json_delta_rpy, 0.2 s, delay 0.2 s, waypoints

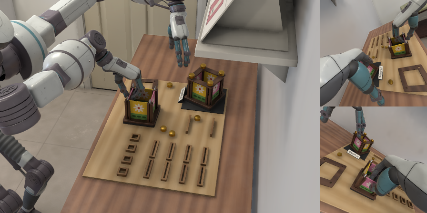R 592 251 111, 6 3 -100, 95 29 7, 11, tips 21 42 153, 33 73 154, 9 73 154. L 652 514 166, 0 -2 -100, -72 70 -1, 119, tips 21 14 152, 30 -130 154, 6 -130 154. Base. Camera 1351 -858 1114, -39 68 -62, 87 49 0

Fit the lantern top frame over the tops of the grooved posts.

{"right": {"position": {"x": -0.2, "y": -0.7, "z": -0.4}, "thumb": {"thumb_x": 0.2, "thumb_y": -0.6, "thumb_z": 0.0}, "index": {"index_x": 0.0, "index_y": 0.5, "index_z": 0.1}, "middle": {"middle_x": 0.0, "middle_y": 0.1, "middle_z": 0.0}}, "left": {"position": {"x": -0.6, "y": -0.3, "z": 0.4}, "rotation": {"roll": -0.3, "pitch": 0.3, "yaw": 0.2}, "grip": 0.92, "index": {"index_x": -4.0, "index_y": 0.0, "index_z": 0.0}, "middle": {"middle_x": 0.0, "middle_y": 33.6, "middle_z": -7.5}}, "base": {"forward": -0.4, "left": -0.1, "turn_left": 0.0}}
